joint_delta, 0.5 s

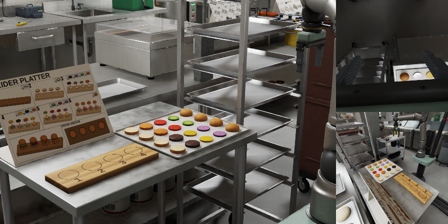R joints 68 4 25 88 -2 88 -43, 341 -301 307, 0 0 -100, 0 100 0, 110. Torso joints 459. Camera -555 1243 725, 68 -66 -32, -69 -72 0

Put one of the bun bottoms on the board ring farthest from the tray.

R488504505507528469515500
